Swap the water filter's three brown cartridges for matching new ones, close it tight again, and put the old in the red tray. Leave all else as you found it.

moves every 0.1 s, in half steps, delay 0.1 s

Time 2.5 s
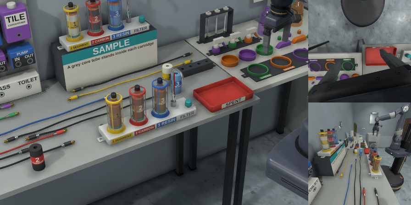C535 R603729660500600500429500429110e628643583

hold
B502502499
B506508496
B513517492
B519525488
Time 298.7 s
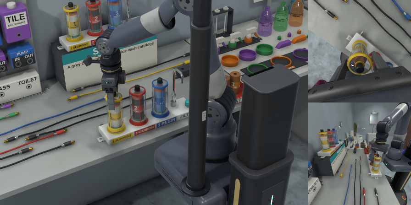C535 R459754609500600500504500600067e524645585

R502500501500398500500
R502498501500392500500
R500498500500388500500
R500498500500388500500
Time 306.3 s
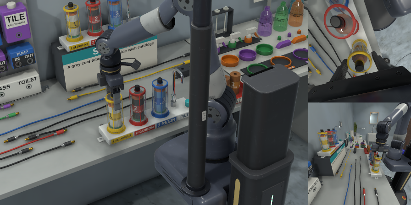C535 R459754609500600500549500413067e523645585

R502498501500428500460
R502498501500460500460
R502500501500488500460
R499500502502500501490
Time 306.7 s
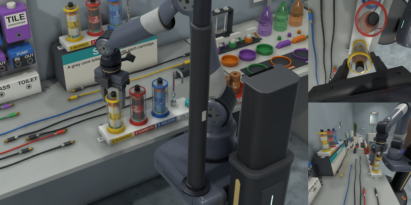C535 R459754609500600500587500450057e523645585

R499500502502506501490
R499500502502530501490
R499500502502558501500
R499500502502586501500
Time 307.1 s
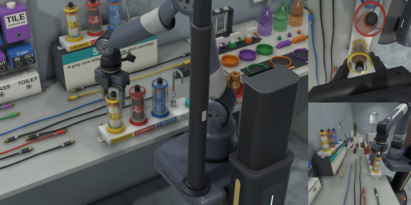C535 R459754609500600500583500444057e523645585

R499500502502604501500
R499500502502612501500
R499500502502614501500
R499500502502616501500
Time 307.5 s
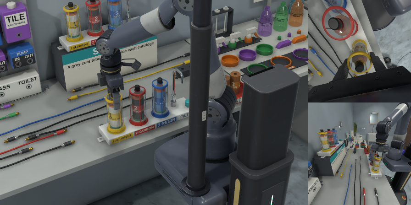C535 R459754609500600500526499403057e523645585

R499500502502614501500
R499500502502614501500
R500500500500614500500
R500500500500614500500
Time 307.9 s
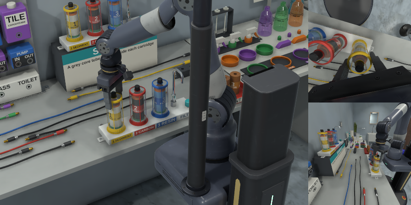C535 R459754609500600499444500417057e523645585

R500500500501616498500
R498500499500616500500
R498500499500614500500
R498500499500614500500
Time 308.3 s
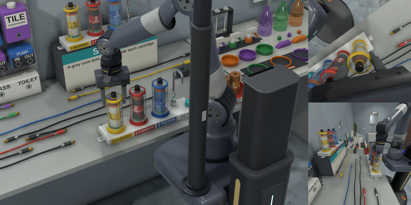C535 R459754609500600499401500488057e523645585

R498500499500614500500
R498500499500614500500
R497500501500614500500
R497500501500616500500
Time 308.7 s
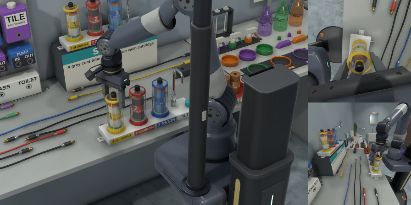C535 R459755609500600500425500566057e523645585

R497500501500610500500
R497500501500594500500
R497500501500574500500
R497500501500544500500
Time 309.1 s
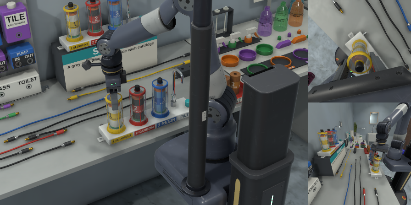C535 R459755609500600500494500600057e523645585

hold
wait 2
R500500500500500500500
hold
hold
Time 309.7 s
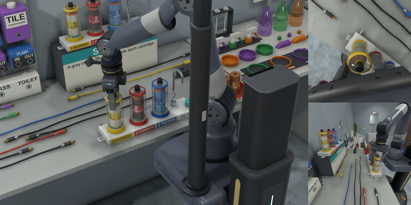C535 R459755609500600500512500599057e523645585

hold
R502500501500500500500
hold
hold
hold
R500500500500500500510
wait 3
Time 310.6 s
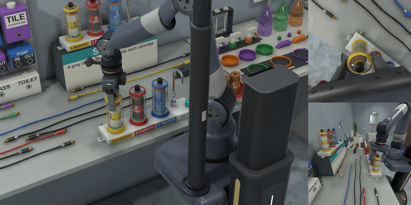C535 R459755609500600500512500599067e523645585

R502498501500496500500
R500498500500472500500
R499498502500444500500
R499500502500418500500
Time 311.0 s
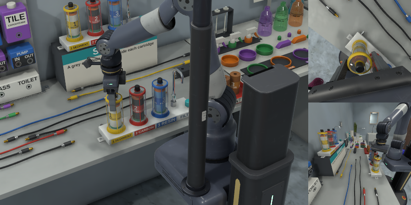C535 R459755609500600500497500600067e523645585

R500500500500400500500
R500498500500392500500
R502498501500392500500
R502500501500392500500
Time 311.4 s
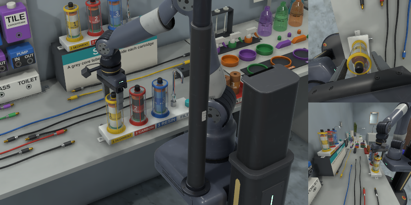C535 R458755609500600500430500571067e523645585

R503500499498390499500
R503500499498392499500
R502498501500392500500
R502498501500392500500
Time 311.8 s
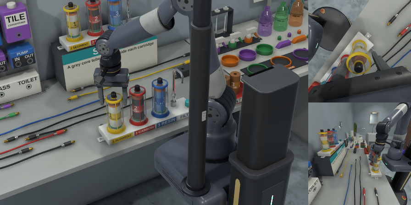C535 R459755609500600500400500496067e523645585

R502500501500392500500
R502500501500392500500
R503500499500392500500
R503498499500392500500
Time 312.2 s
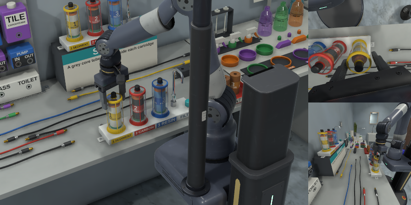C535 R459755609500600500435500424067e523645585

R502498501500392500500
R502498501500392500500
R502500501500392500500
R500500500500392500500
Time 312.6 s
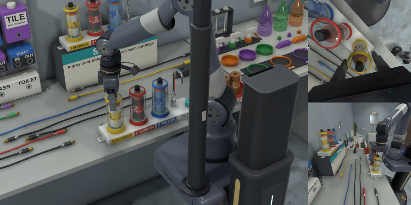C535 R459755609500600500511500401067e523645585

R500500500500392500500
R502498501500392500500
R502498501500392500500
R502500501500390500500
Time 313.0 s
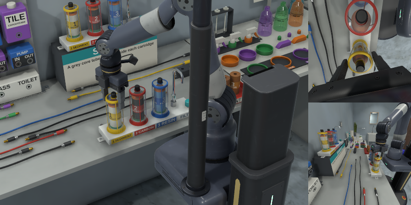C535 R459755609500600500580500441067e523645585

R503500499500396500500
R503500499500412500500
R502498501502432501460
R502498501502464501460
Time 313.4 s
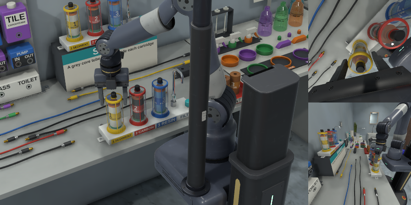C535 R459755609500600500600500508067e523645585

R502498501500490500460
R498498499500498500460
R498498499500508500490
R498500499500532500490
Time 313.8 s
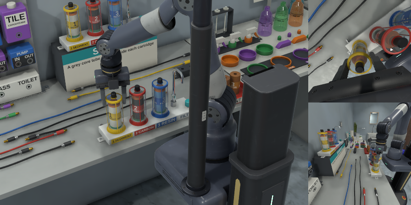C535 R459755609500600500598500518057e523645585

R498500499500560500490
R498500499499588502500
R497500501499606502500
R497500501499612502500
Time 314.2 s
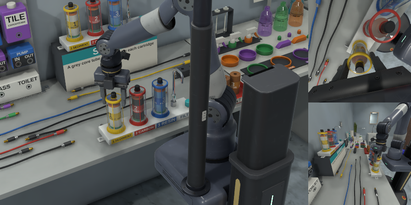C535 R459755609500600500595500468057e523645585

R497500501499614502500
R497500501501614503500
R497500501502614501500
R497500501502614501500
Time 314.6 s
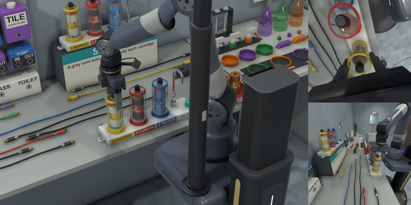C535 R459755609501600500539500408057e523645585

R497500501502614501500
R497500501502614501500
R497500501502614501500
R497500501502614501500
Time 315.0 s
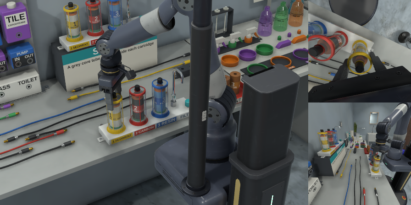C535 R459755609501600499456500410057e523645585

R496500502502614501500
R496500502502614501500
R496500502502616501500
R498500503502616501500
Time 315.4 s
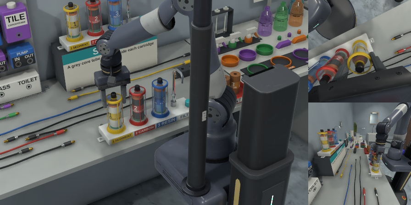C535 R459755609500600499404500473057e523645585

R499500502502614501500
R499500502503614499500
R499500502501610498500
R499500502500592500500
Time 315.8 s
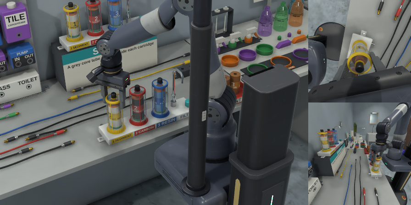C535 R459755609500600499416500554057e523645585

R499500502501570498500
R499500502501540498500
hold
hold
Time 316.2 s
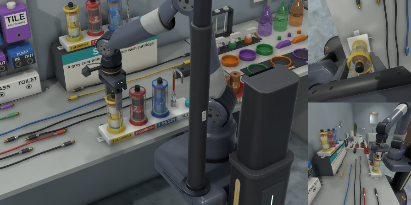C535 R459755609500600499445500584057e523645585

R499498502500506500500
R499500502500518500500
R499500502500532500500
R499498502500536500500
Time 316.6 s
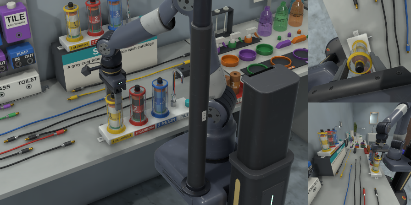C535 R459755609499600499452500588057e523645585

R499498502500534500500
R499498502500526500500
R499498502500522500500
hold
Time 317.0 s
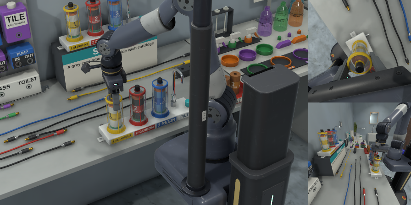C535 R459755609499600500470500596057e523645585

hold
hold
R499498502500514500500
R499498502500522500500
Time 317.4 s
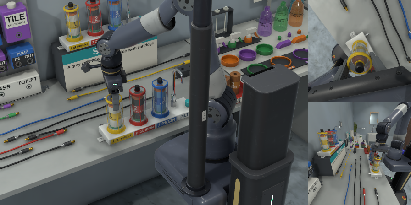C535 R459755609499600500474500597057e523645585

R499498502500526500500
R502498501500522500500
R503498502500516500500
hold
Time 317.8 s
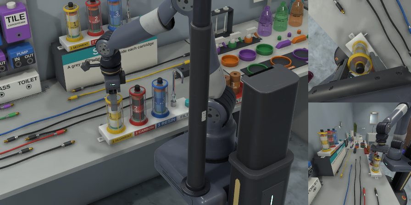C535 R458755609499600500484500599056e523645585

hold
R503498502500510500518
hold
hold
hold
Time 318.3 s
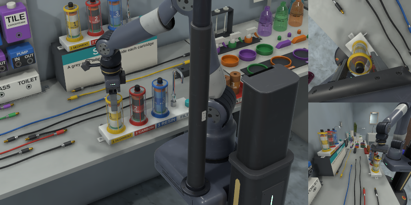C535 R458755609500600500486500599067e523645585

hold
R503490499
R503476499500502500500
R502452501
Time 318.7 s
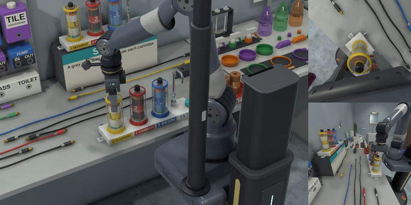C535 R459754609500600500488500599074e523645585

R502432501
R502416501
R503410499
R503414499
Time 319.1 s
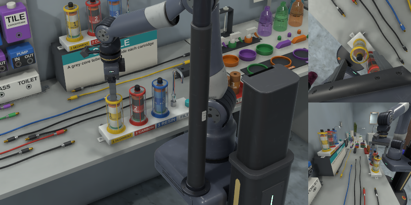C535 R459741609499600500489500599074e531643582

R502426501
R502448501
R502470501
R500486500
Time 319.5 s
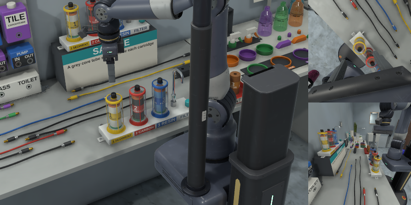C535 R459725609499600500489500599074e536643580

R500494500
hold
hold
hold
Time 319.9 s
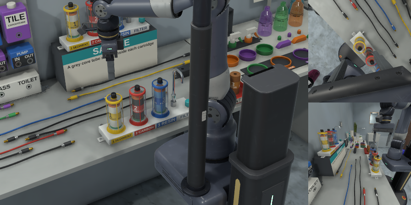C535 R459723609500600500489500599074e536643580

hold
hold
hold
hold
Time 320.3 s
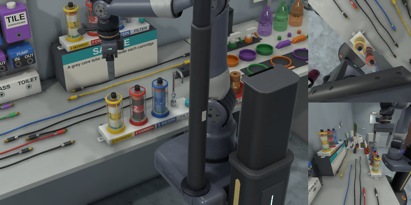C535 R459723609500600500489500599074e536643580

hold
hold
hold
hold
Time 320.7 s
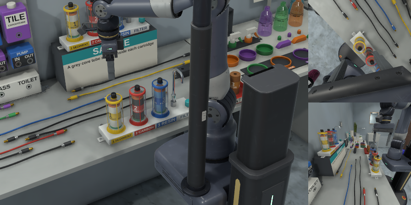C535 R459723609500600500489500599074e536643580

done
